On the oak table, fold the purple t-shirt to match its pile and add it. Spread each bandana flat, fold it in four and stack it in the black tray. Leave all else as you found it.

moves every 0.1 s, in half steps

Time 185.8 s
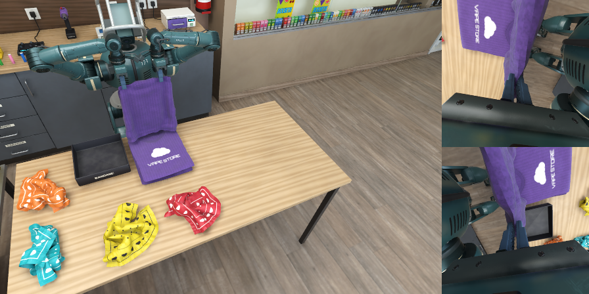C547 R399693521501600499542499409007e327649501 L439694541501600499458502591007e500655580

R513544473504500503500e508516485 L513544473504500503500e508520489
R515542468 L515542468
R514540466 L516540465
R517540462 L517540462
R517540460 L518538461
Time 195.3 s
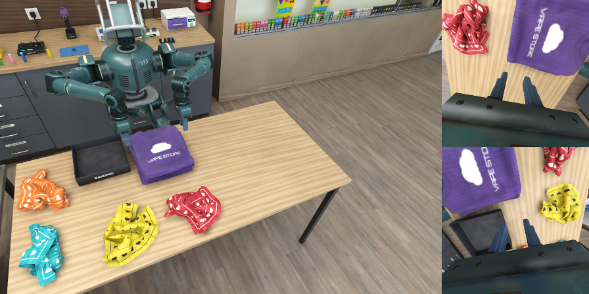C547 R415716454504599491542490410034e343668488 L474716481504599491458510590034e493672557

L500500500
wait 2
B501502500
B505507499
B510515498
B515522498
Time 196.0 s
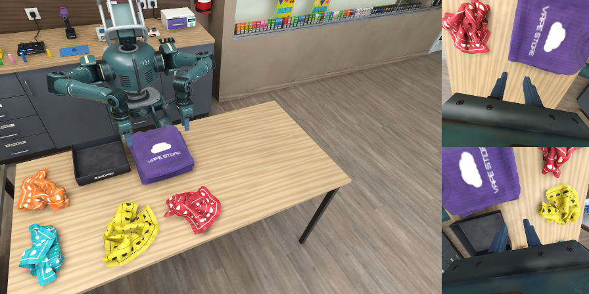C547 R418716453505599490542489410034e346668488 L477716480504599491458510590034e496672556

L504502500500500500500 B519528498
B521531497
B521531497
B520529497
B517525498
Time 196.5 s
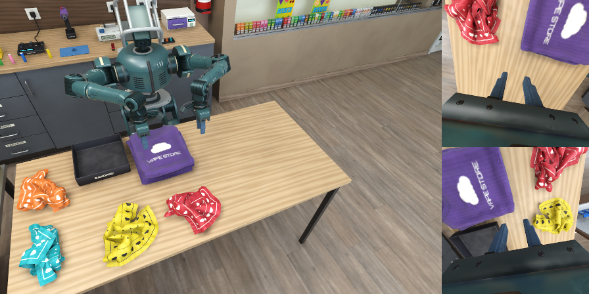C547 R436716450504599490541490409034e364668485 L495716476504599490459510591034e515672552

B513520498
B508512499
hold
hold
hold
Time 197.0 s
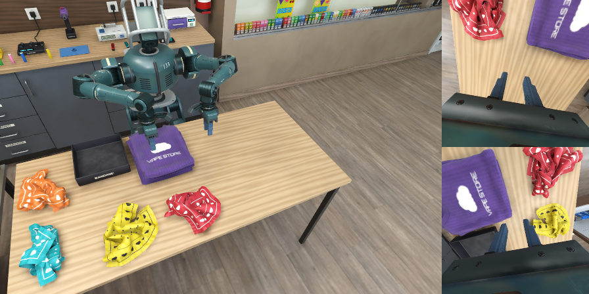C547 R442716449504599490541490409034e371668485 L502716475504599491459510591034e522672551

hold
hold
hold
R500502500 L500500500
R508508498501506497500 L502506499498494501500
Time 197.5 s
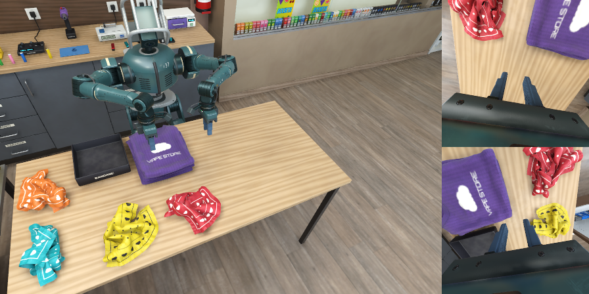C547 R442716449504599490540489409034e371668485 L502716475504599490459511591034e522672551

R513516495500514496500 L505512497496486505500
R517520494501518493500 L506516495496482505500
R519524493500518491500 L506516495494480505500
R520526492500520491500 L506518495494478505500
R523526493500522491500 L508520494495476507500
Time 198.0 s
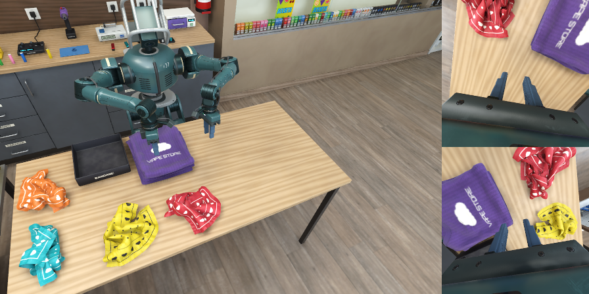C547 R447722447510599490523488403034e373671483 L503721474502599486442512581034e525674552

R525528492499524489500 L511522495495476507500
R525530492499524489500 L508522494492476506500
R527530491501526488500 L508522494492474506500
R527532491501526488500 L510524493493472508500
R529534490501526488500 L510524493493470508500e511508508
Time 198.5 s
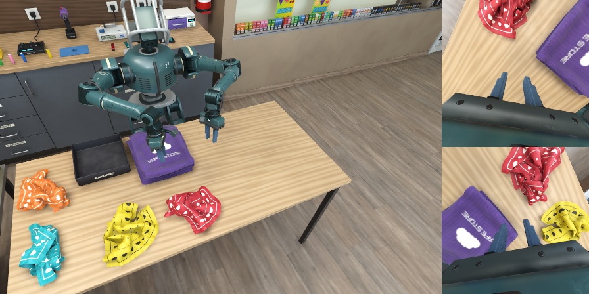C547 R455731444517598487498487401034e375675482 L506727472499598479423513563034e528678554

R529534490501528488497 L510524493490470507497e512506510
R529532490498528487500 L510524493490470507500e513508511
R529534490498528487500 L510526493491470509500e512510510
R529534490501528488500 L510526493493472508500
R529534490501528488500 L510526493493472508500
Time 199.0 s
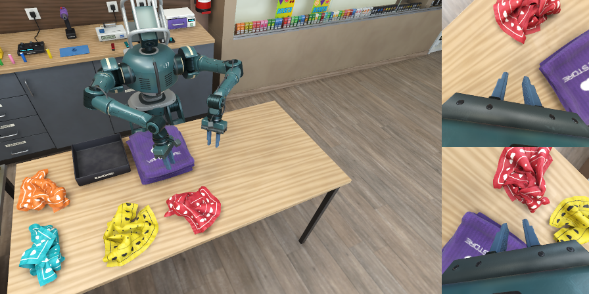C547 R463740442524595482470490405031e380679481 L509734470499596472408510538031e531680557

R529532490500528487500 L510524493491472509500
R529530490500528487500 L510522493490472507500
R527530491499526489500 L511522495492472506500
R525530492499524489497 L508522494495474507500
R524528490499524489497 L508522494495476507500
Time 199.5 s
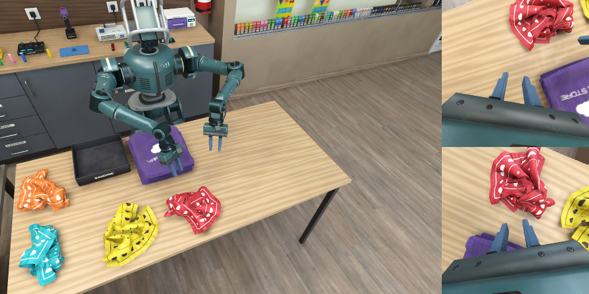C547 R470748439529592475446494416028e385684481 L511740468501594465401506512031e533684558

R522528491500522491500 L508520494494476505500
R520524492500520491500 L509518495494478505500
R520524494500520491500 L507516496494480505500e504504503
R518520495501518493500 L506516495494482505500e502500504
R515516494499514494500 L504514495496484505500
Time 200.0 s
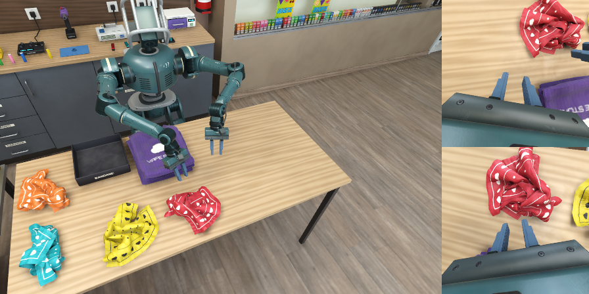C547 R475755437531590470431499427028e390688482 L513745467504592460400501492031e534685559

R509510495500508496500
R504504498 L500502500498498501500
L500500500
hold
R500500500500502500500
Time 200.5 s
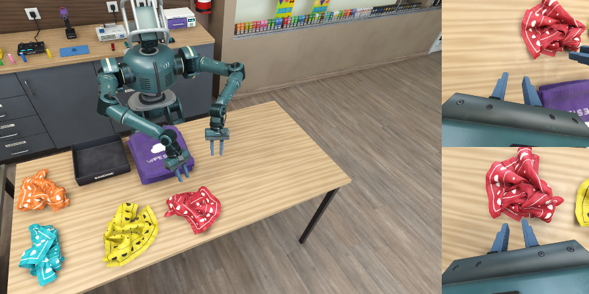C547 R476756437531590469430500429028e391689482 L513746467504591459401500489031e534686559

R503502501500508500500
R505504502498514501500
R509506500498520501500e523490510
R509510500500524500500
R511516499500524500500
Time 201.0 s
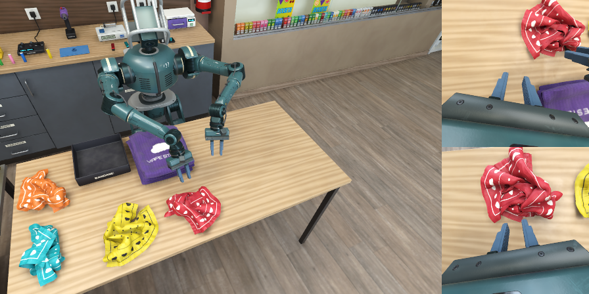C547 R478758437526590464419500442028e396688484 L513746467504591459401500489031e534686559

R510522497500526500497
R510526497500528500497
R509528495500530500500
R510532493498530501500
R510534493498530501500
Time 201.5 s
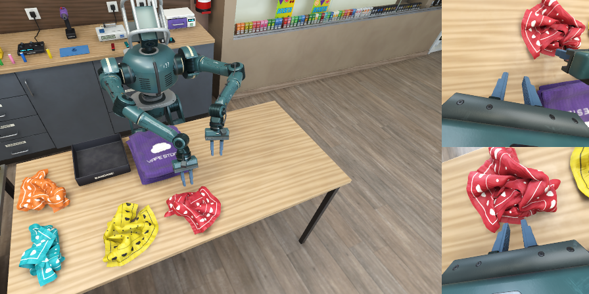C547 R481766436515590459406500466025e406694488 L513746467504591459401500489031e534686559

R509534491499528498500
R506536490499526498500
R504538491500518500500
R504538491500508500500
R505536488
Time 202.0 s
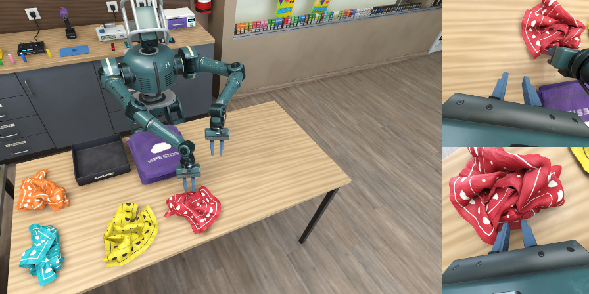C547 R482776433508590457402500482025e416705495 L513746467504591459401500490031e534686559

R506534490
R504520494
R501506497
hold
hold
R500502500
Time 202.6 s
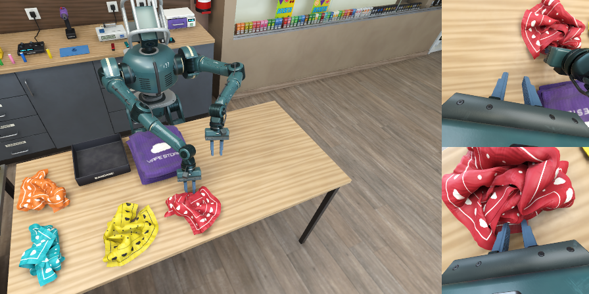C547 R483780432508590457402500482025e420711499 L513746467504591459401500490031e534686559

hold
R500502500
hold
R500502500
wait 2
R498504501
R498506501
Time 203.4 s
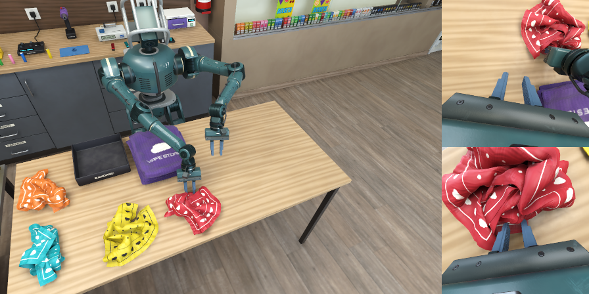C547 R483780432508590457402501482025e420711499 L513746467504591459401500490031e534686559

hold
R500506500501500502497
R500506500501500502490
hold
R498506501500500500509
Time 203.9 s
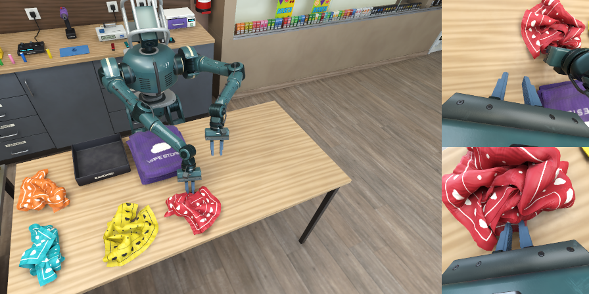C547 R483780432508590457402500482016e421712500 L513746467504591459401500490031e534686559

hold
hold
hold
R498506510
R496506518
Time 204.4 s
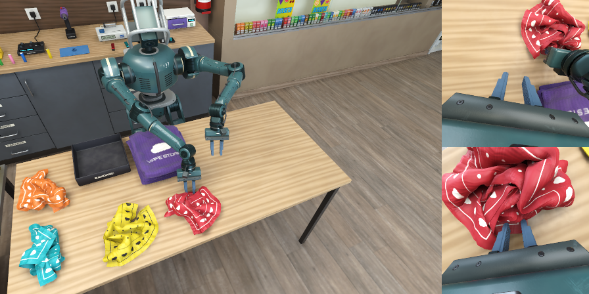C547 R483780433508590456402500482024e419710498 L513746467504591459401500490031e534686559

R492506520
R493506522
R495506521
R494506519
R496506513
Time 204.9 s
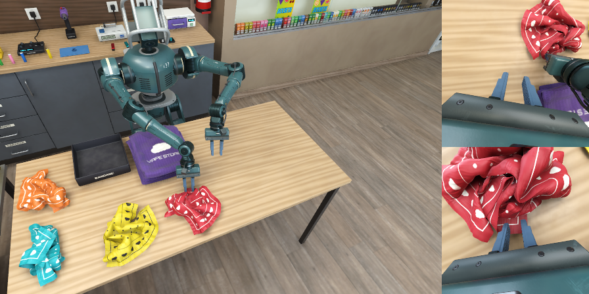C547 R481780438508590456402500482024e413704493 L513746467504591459401500490031e534686559

hold
hold
R499506503503500501495
hold
hold
R499506503
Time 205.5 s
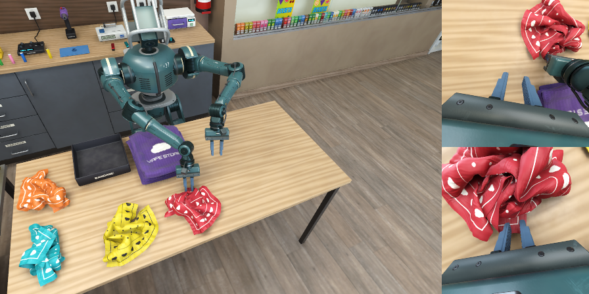C547 R481780438508590457402500483019e413704492 L513746467504591459401500489031e534686559

R499506503500500500496
R499506503
R499506503
hold
hold
R499506503501500502496
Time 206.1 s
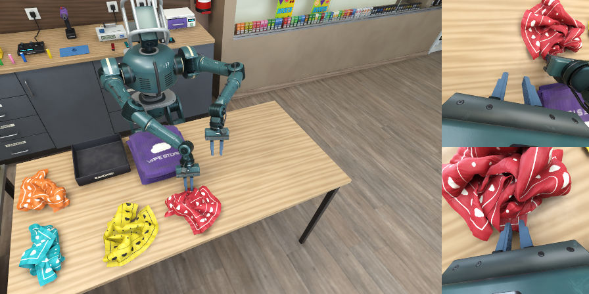C547 R481780438508590456402501483016e413704492 L513746467504591459401500490031e534686559

hold
R499506503
R499506503501500502497
R499506503501500502497
hold
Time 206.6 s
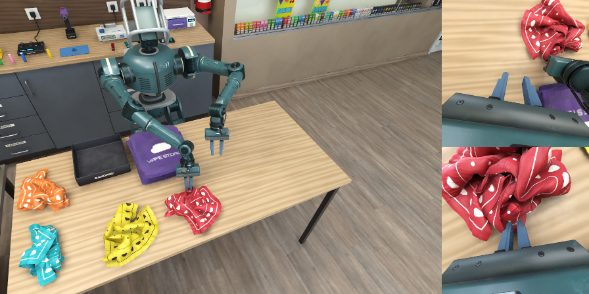C547 R481780438507590456401500483010e413704493 L513746467504591459401500490031e534686559

R499506503502498499497
R499506503502498499497
R499506503
hold
hold
R499506503501500502495
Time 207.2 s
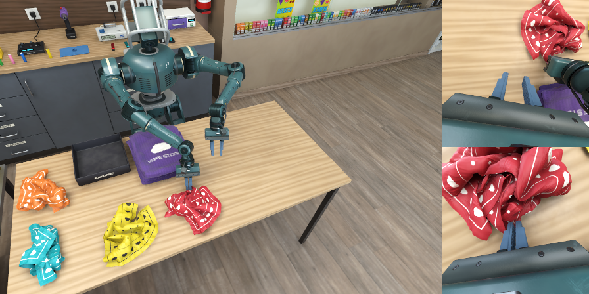C547 R481780438508590457402500482005e413703492 L513746467504591459401500490031e534686559

hold
hold
hold
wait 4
R492496506502496499500 L495508494
R482484509502494499500 L490514489500500500497
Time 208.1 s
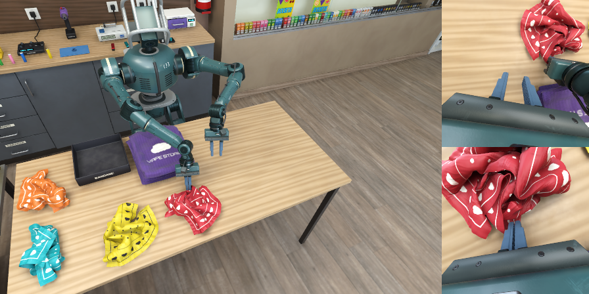C547 R480779439509590457402500481002e411702491 L513747466504591459401500490031e534686559

R476472506500492500500 L486516487
R474470507500490500500 L486518485
R471472504500490500500 L482522482497500499500
R468474499500490500500 L483522480
R464474496502490499500 L481522481
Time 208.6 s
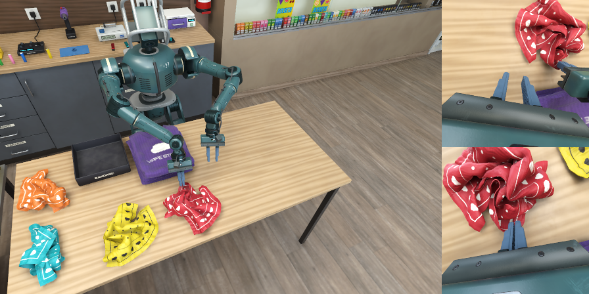C547 R472771440513590457404500472002e400692485 L508752461505591458401500490028e531689554

R461476493503490501500 L482524482498500501497
R458478492501490502500 L481524481
R457480491500492500500 L481522481
R458484488500492500500e458474492 L482522482
R460488487500492500500e461480493 L485520483497500499500
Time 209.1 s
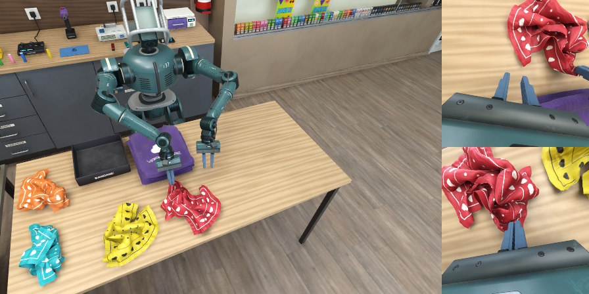C547 R460766437516590459407500464002e387685482 L503758456504590457401500490025e526693549

R464490487500494500500 L486518487
R469494489500494500500 L487514489
R482496491
R494500496 L499502498
hold
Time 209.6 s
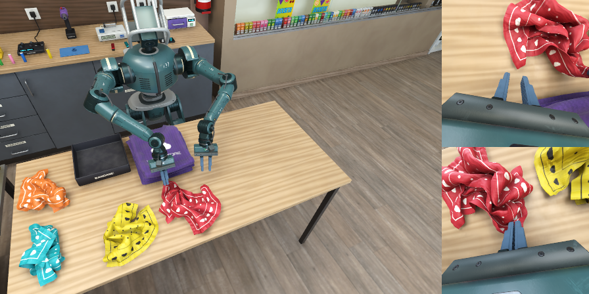C547 R455764435517590459408500461002e381683481 L501761454505590457401500490025e524694546

hold
L499508489500498500500
L500516478500496500497
R500500500 L499522471500496500500
L500526469500496500500
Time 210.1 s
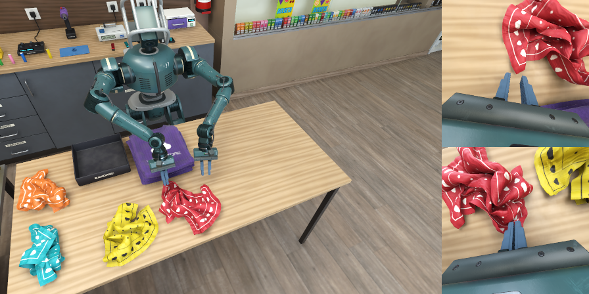C547 R455764435517590459408500461002e381683481 L501764449506590457401500487022e520697543

L501530470500496500500
L500532473498494501500
L501536475498494501500
L501536479500496500500
L501536484
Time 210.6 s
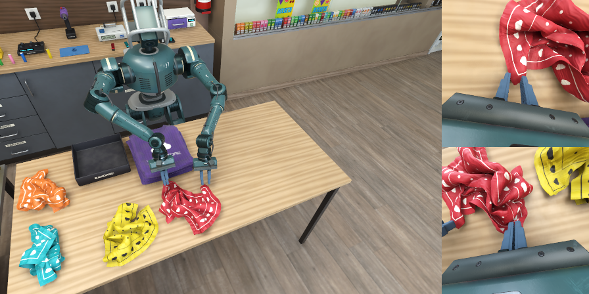C547 R455764435517590459408500461002e381683481 L502774443507590457401500483022e512705538

L503536487
L503534492
L502528495e486514494
L499516498e492500497
L500506500500498500497e497500499
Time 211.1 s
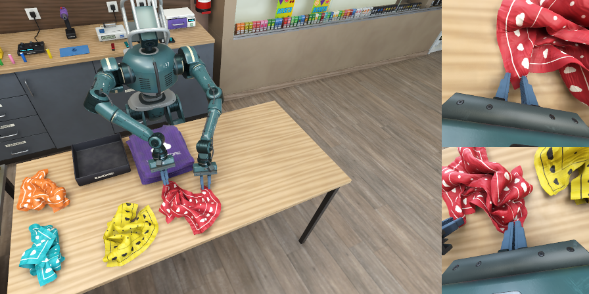C547 R455764435517590459408500461002e381683481 L502780441507590456401500483022e508709536

hold
hold
hold
hold
L501506502502500499497
hold
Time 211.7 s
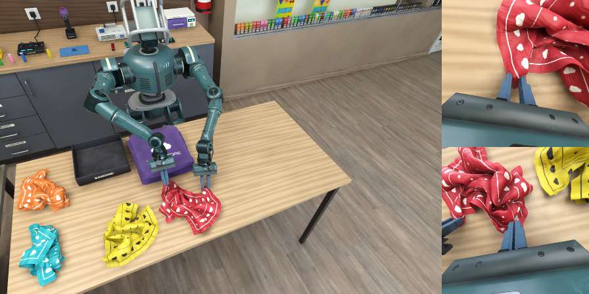C547 R455764435517590459408500461002e381683481 L502780441507590457402500482016e507709536

hold
hold
L501506502500500500496
hold
hold
hold
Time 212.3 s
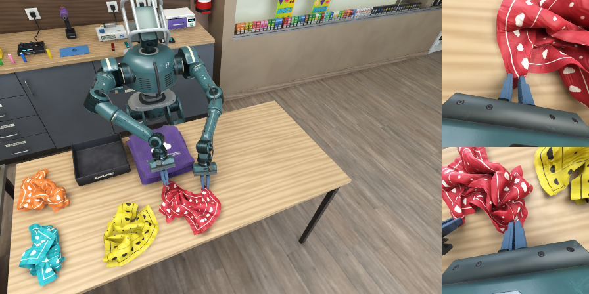C547 R455764435517590459408500461002e381683481 L502780441507590456402499482012e508709536

L503506501502500499497
hold
hold
hold
L501506502502500499497
hold
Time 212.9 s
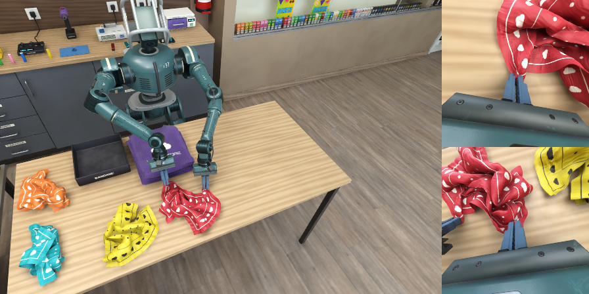C547 R455764435517590459408500461002e381683481 L502780441507590457402500482003e507709536

L501506502502500499504
hold
L501506502500500500495
hold
hold
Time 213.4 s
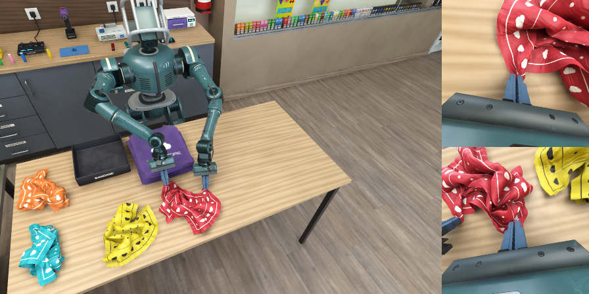C547 R455764435517590459408500461002e381683481 L502780441507590456402499482002e508709536

hold
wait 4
R501488497500498500500 L502492508501502497500
R502474495498496501500 L505478513501504497500
R503466496496496500500 L506464515498504496500
R503466496496496500500 L504458516498504496500
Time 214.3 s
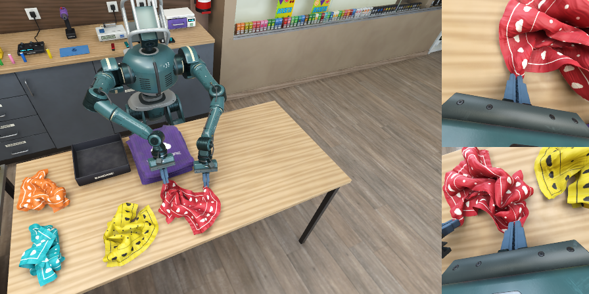C547 R455760434518589458409499459002e380681481 L503776443508589456401501485002e512706538

R503464496496498500500 L506458517498506496500
R501462497496498500500 L506458517499506498500
R501458497496496500500 L508454516498506496500e527466518
R498456496497496499500 L510450515498506496500e523462518
R497456495496498497500 L512450514498504496500
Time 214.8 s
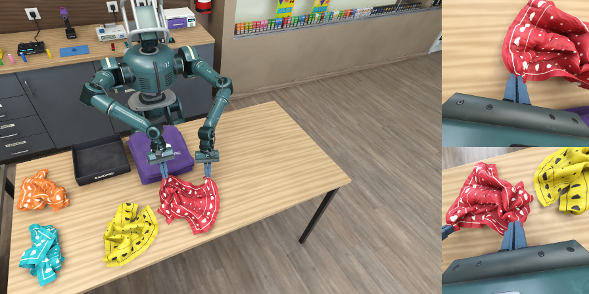C547 R455749433519587455410498457002e377676482 L504763447508588454401504490002e520697542

R497456495495498498500e488474508 L514450513497502495500
R497450495495496498500 L516446514496502493500
R495450496496496500500 L517444516496502493500
R493450495496498500500 L519442515496502493500
R495448494495498498500 L521442514497502495500
